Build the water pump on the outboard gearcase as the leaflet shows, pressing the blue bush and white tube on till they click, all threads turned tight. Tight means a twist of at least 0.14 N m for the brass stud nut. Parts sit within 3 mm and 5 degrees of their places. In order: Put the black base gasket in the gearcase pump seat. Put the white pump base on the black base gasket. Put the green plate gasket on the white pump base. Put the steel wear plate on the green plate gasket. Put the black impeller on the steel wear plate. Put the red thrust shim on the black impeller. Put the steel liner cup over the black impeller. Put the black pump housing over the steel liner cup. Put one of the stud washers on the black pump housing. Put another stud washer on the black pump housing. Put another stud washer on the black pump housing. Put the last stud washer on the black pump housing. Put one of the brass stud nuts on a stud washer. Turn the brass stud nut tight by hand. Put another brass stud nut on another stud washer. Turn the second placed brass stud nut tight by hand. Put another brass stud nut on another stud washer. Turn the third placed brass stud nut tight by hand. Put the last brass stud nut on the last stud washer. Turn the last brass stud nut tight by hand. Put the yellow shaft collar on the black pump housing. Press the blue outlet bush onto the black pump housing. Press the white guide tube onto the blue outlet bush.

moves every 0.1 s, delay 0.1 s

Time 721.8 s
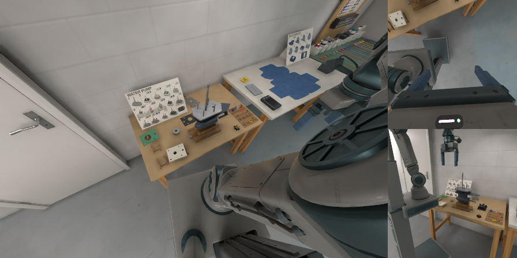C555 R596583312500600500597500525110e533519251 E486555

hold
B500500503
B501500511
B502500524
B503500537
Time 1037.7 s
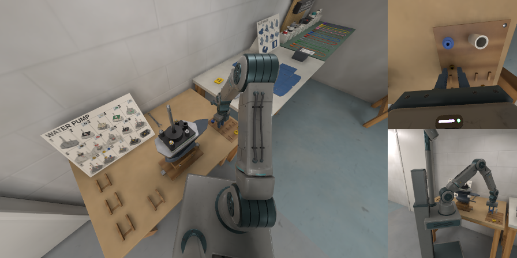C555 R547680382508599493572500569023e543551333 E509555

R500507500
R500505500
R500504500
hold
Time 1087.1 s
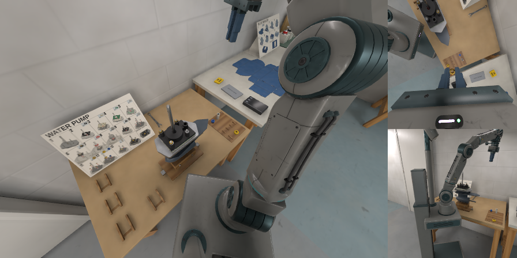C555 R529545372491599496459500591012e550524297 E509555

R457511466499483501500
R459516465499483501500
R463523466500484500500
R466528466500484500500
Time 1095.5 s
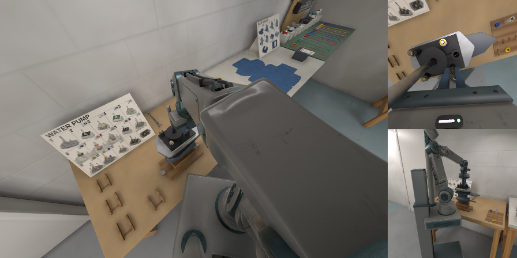C555 R494608324495599510586499551012e524520240 E509555

R500498500500454501507e521494513
R501500500500443500500
R500501500500442500500
R500500499500442500500
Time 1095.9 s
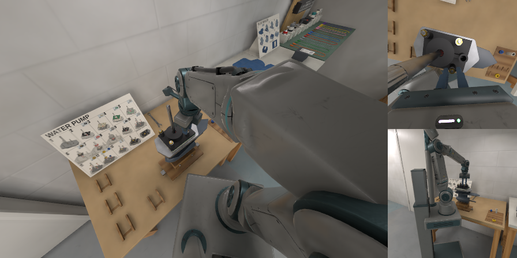C555 R494608324490599504538500592019e531518245 E509555

R501500500500443500500
R500500499500443500500
R500500500500443500500
R500500500501442500500
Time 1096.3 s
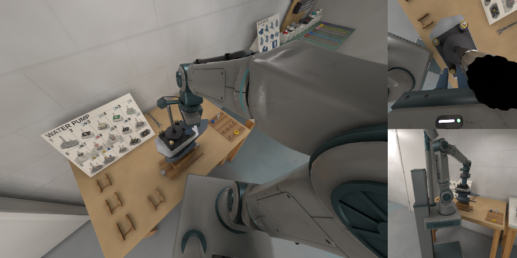C555 R494608324490599495457500590019e536517253 E509555

R500500500500446500500
R500500500500466500500
R501500500500487500500
hold
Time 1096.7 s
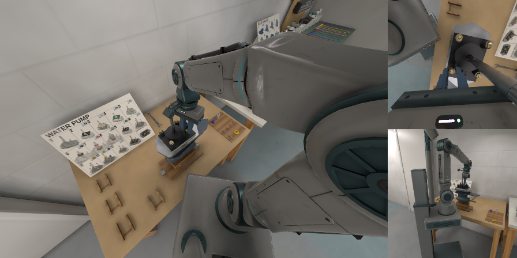C555 R494608324495599490413500549019e538516259 E509555

hold
hold
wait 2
R500501500
hold
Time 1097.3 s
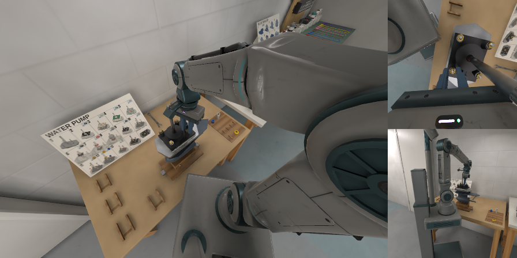C555 R494608324495599491413500548019e538516259 E509555

hold
hold
R500500499500523500490
R500500499500547500500
R500500499500557500500e493501482
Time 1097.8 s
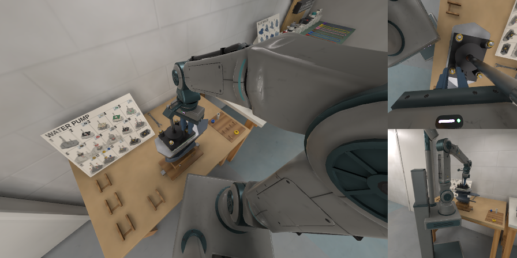C555 R494608324494599491419500558013e538516258 E509555

R500500500500557500500
R500500500500558500500
R500500500500558500500
R500500500499557500500e486504481
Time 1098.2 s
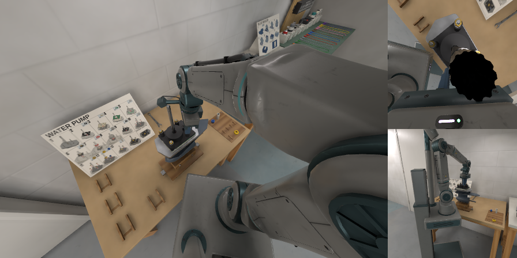C555 R494608324489599499489499599012e535517251 E509555

R500500500499557500500
R500500500500558500500
R500500500500554500500
R500500500500534500500
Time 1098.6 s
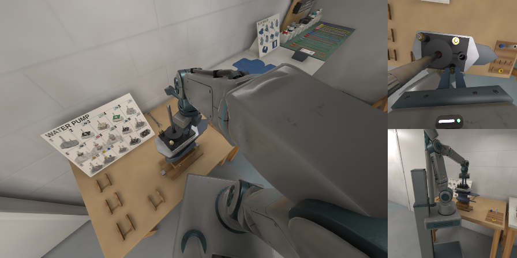C555 R494608324492599508566500575012e529519243 E509555

R500500500500513500500
hold
hold
R500500500500476500507e509497507
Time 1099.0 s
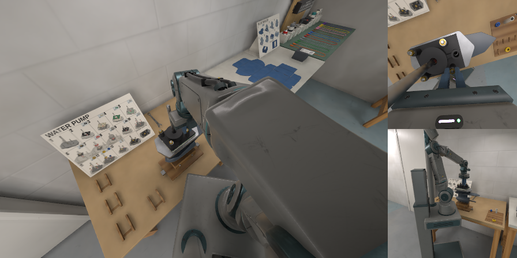C555 R494608324495599510586499551012e525520240 E509555

R500500500500453500500
R500500500500443500500
R500500500500443500500
R500500500500443500500
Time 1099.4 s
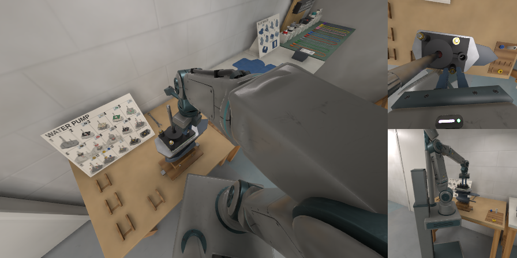C555 R494608324491599506548499588019e531518245 E509555

R500500500500443500500
R500500500500442500500
R500500500500442500500
R501500500500443500500
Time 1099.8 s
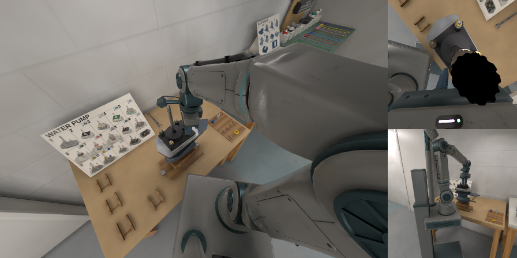C555 R494609324490599497467500594019e537517253 E509555

R501500500500447500500
R500500500500466500500
R500499500500487500500
hold
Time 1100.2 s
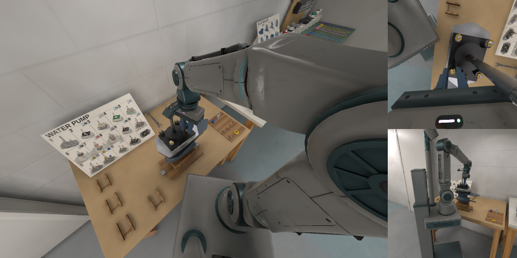C555 R494609324495599491414500550019e538516259 E509555

R500500499500500500500
R500501500500504500490
R500500500500523500500
R500500500500545500500e495501486
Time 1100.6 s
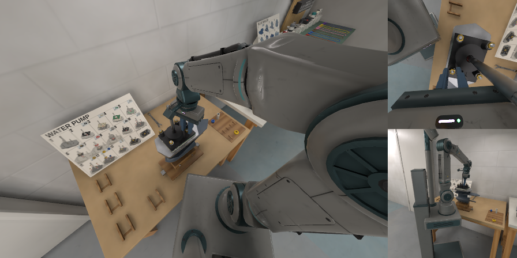C555 R494609324495599491413500550019e538516259 E509555

R500500500500555500500
R500500500500557500500
R500500500500557500500
R500500500500558500500
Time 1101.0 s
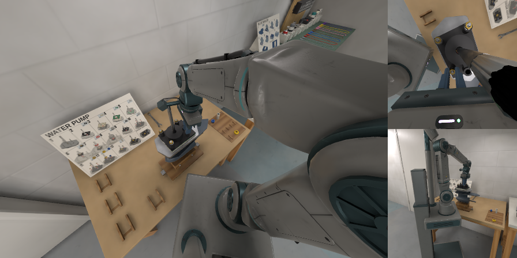C555 R494608324489599497468500595012e536517253 E509555

R500500500500558500500
R500500500499557500500e483504482
R500500500499557500500
R500500500500554500500
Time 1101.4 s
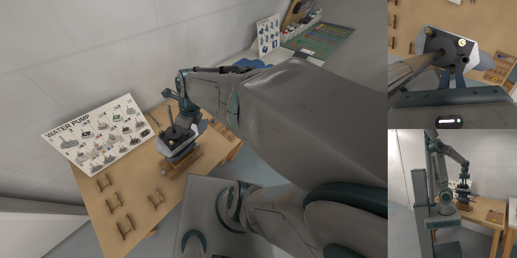C555 R494609324490599506549500587012e531518245 E509555

R500500500500534500500
R500500500500513500500
hold
hold
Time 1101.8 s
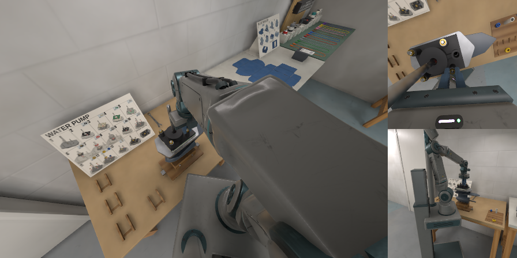C555 R494609324495599510586499551012e526520241 E509555

R500500500500477500510
R500500499500453500507
R501500500499443500500e519494517
R500500500500443500500
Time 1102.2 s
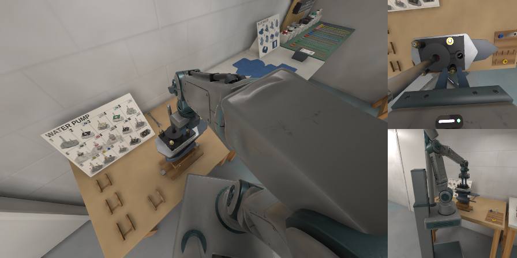C555 R494609324492599508565499576019e530519244 E509555

R499500500500443500500
R500500500500442500500
R501500500500442500500
R500500500500442500500
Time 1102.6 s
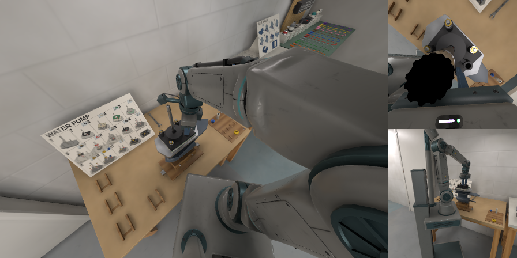C555 R494609324489599499487500599019e536517252 E509555

R501499499500443500500
R501500500500447500500
R500500500500466500500
R500500500500487500500
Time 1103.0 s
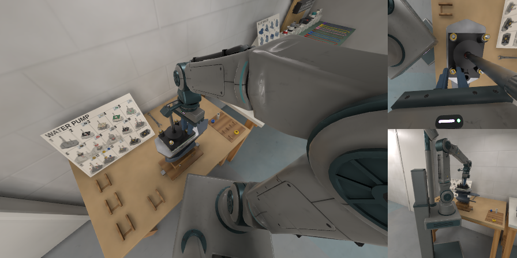C555 R494609324494599491419500558019e538516258 E509555

hold
hold
R500500500500523500490
R499500500500546500500
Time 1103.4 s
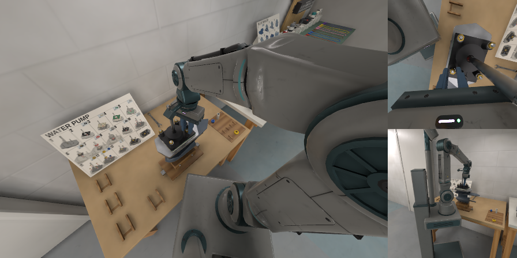C555 R494609324495599491413500549019e538516259 E509555

R500500500500557500500
R500499500500558500500e492501481
R500499500500558500500
R500499500500557500500
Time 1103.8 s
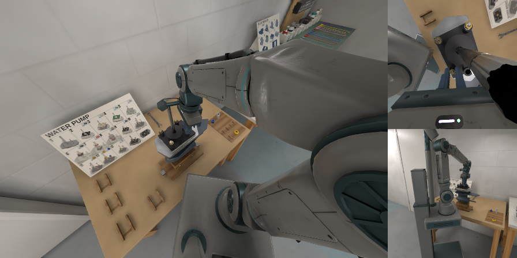C555 R494609324490599497468500595012e537517253 E509555

R500499500500557500500
R500499500500557500500
R500499500500558500500e481505482
R500499500500554500500
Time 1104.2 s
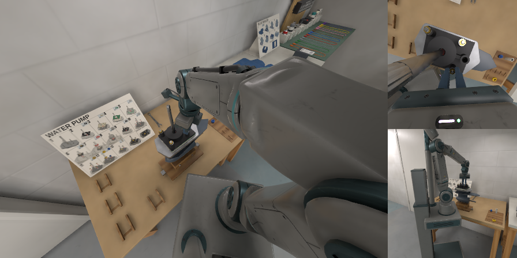C555 R494609324491599506549499587012e532518246 E509555

R500499500500534500500
R500499500500513500500
hold
hold
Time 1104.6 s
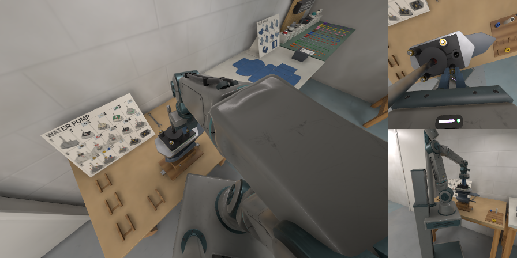C555 R494609324495599510586499551012e526520241 E509555

hold
hold
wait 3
R500498500499477501507
R500498500499453500500
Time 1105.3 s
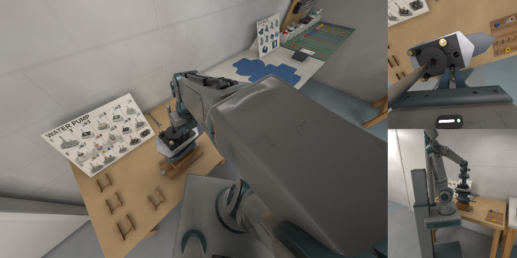C555 R494609324495599510584499554017e527520241 E509555

R501500500500443500500e518496516
R500501500500443500500
R499500499500443500500
R500500500500442500500
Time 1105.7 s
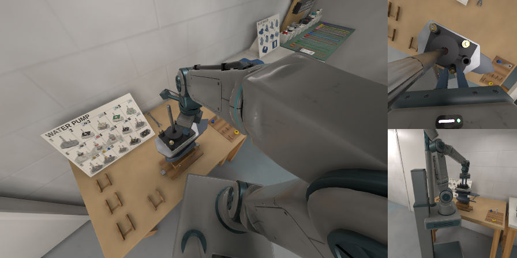C555 R494608324490599502519500598019e534518248 E509555

R501500500500442500500
R500500500500442500500
R500500500500443500500
R500500500500447500500
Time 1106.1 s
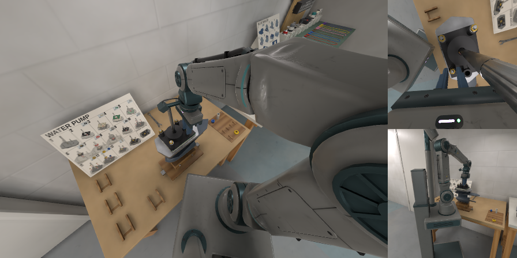C555 R494608324492599493439500579019e538517256 E509555

R500500500500466500500
R501500500500487500500
hold
hold
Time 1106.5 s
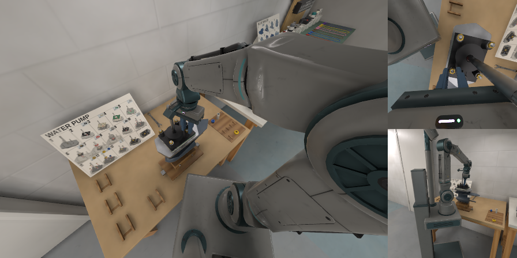C555 R494608324495599491412500548019e538516260 E509555

hold
hold
hold
R500501499
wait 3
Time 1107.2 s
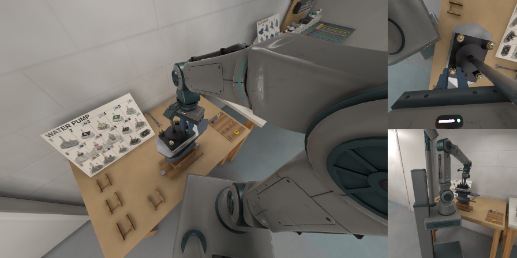C555 R494609324495599491413500549019e538516259 E509555

R500500500500523500490
R500500501500546500500
R500499500500556500500
R500499500500557500500e493501481
